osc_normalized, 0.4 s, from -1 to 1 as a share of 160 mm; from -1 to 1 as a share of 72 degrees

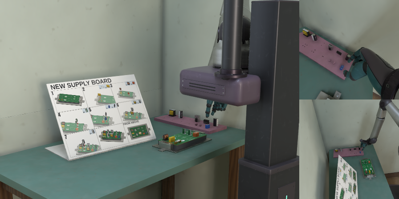R 454 -299 87, 29 8 -95, 26 -97 0, 18, tips 15 24 124, 15 69 125, 7 44 74, -10 40 66, -21 39 60. Base. Camera -822 1009 513, 78 -59 -20, -60 -80 0

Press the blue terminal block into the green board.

[0.010, -0.015, -0.057, 0.000, -0.007, -0.036, 0.63, 0.000, 0.000, 0.000, 0.000, 0.000, 0.000, 0.000, 0.000, 0.000, 0.000, 0.000, 0.000, 0.000, 0.000, 0.000, 0.000, 0.000, 0.000]
